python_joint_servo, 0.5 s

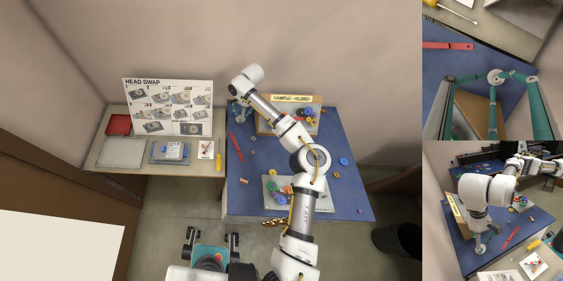R joints 111 16 -92 64 97 -94 51, 769 -77 40, 5 0 -100, 100 -4 5, 32, tips 0 -22 199, 19 11 200, -19 11 199. Torso joints 222. Base. Camera 191 4 829, 47 6 -88, 13 -99 0
arm.servo_j([1.943, 0.271, -1.606, 1.116, 1.692, -1.640, 0.883])
arm.gripper.move(0.032)
arm.move_thumb(0.000, -0.022, 0.199)
arm.move_index(0.019, 0.011, 0.200)
arm.move_middle(-0.019, 0.011, 0.199)
torso.move(0.222)
base.move(0.000, 0.000, 0.000)

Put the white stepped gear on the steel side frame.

arm.servo_j([1.936, 0.215, -1.597, 0.992, 1.706, -1.673, 1.208])
arm.move_thumb(0.000, -0.022, 0.200)
arm.move_middle(-0.019, 0.012, 0.199)
